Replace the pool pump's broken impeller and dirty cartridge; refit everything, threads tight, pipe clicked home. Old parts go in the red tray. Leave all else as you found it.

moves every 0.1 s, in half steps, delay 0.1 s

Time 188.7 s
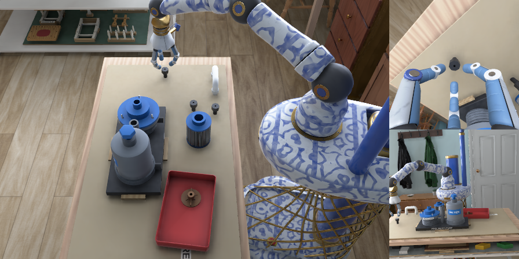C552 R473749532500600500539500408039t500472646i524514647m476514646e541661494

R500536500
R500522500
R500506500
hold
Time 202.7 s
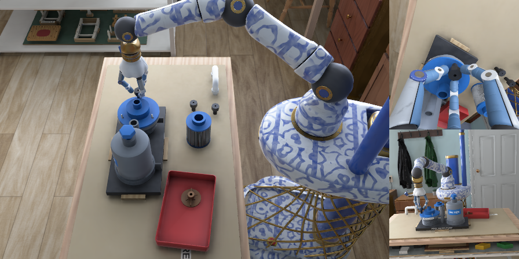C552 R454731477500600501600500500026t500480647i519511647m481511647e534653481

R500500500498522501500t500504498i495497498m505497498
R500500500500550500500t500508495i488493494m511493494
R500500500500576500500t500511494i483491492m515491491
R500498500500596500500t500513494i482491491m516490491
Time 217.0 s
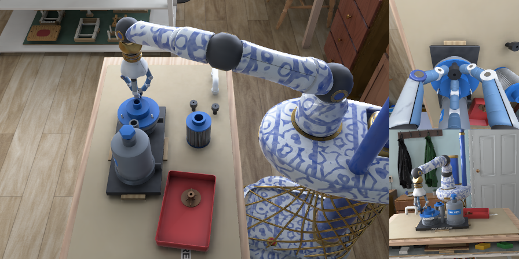C552 R454731477500600500587500451026t500479646i519510647m483511646e522653434

R502494499500474500500
R502498499500446500500
R500500500502422499500m499500500
R500498500502404499500t500499501i500501501m498500501
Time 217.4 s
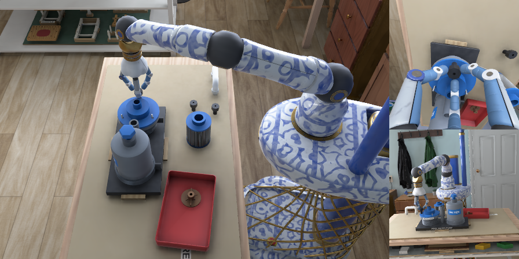C552 R454730478500600500597500477029t500477645i521511646m482512645e522651436

R500498500500396500500t500498501m497500501
R500500500500394500500i500501501
R500500500500396500500i500501500
R502498499500394500500
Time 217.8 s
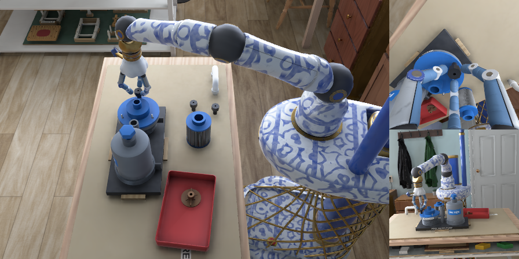C552 R454730477500600500590500544032t500476646i521512647m480512646e523649438

R500498500500394500500e505494509
R500500500500396500500
R500500500500394500500
R501498502501396502500
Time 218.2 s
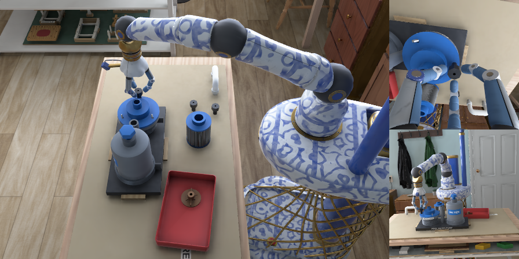C552 R454730477500600500530500595032t500476646i521512647m479512646e524647441

R501500502500394500500
R499500498502394499500
R500500500500394500500
R502498499500396500500
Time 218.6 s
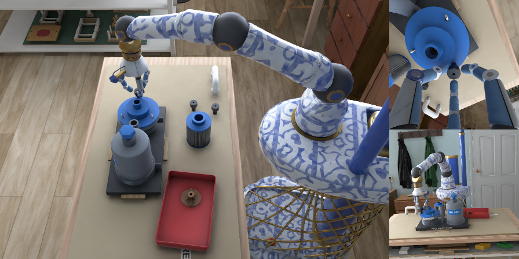C552 R454730477500600501452500588032t500476646i521512647m479512646e526645445

R500498500500396500500
R500498500500398500500
R500500500500408500500
R500500500500426500500
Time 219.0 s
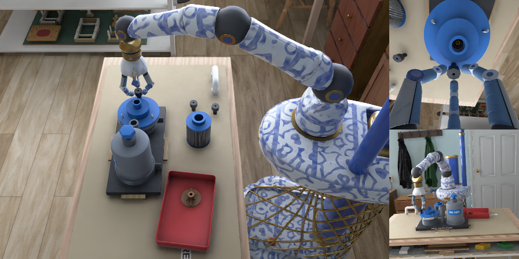C552 R454730477500600500402500518033t500476646i521512647m479512646e527643450

R500500500500458500500
R500500500500486500500
hold
hold
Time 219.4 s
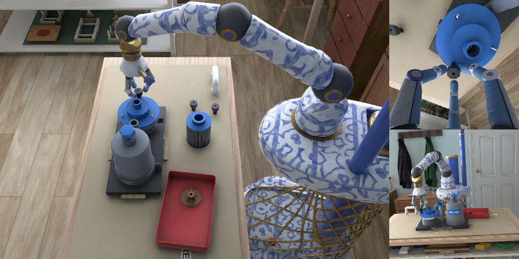C552 R454730477500600500400500491033t500476646i521512647m479512646e527643451

R502504499t500501500i498499500m501500500
R502510499500502500500t500504500i496498500m503498500
hold
R500500500t500504500i496498500m503498500
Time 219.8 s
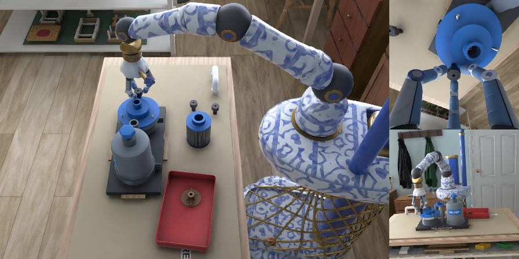C552 R454732477500600500400500492027t500478646i519511647m481511646e527643451

Rt500499500i496497500m503498500
Rt500499500i496497500m499500500
Rt500506498i493496497m507496497
R500500500500504500500t500520491i477487485m523487486
R500500500500516500500t500526486i470483477m530483479
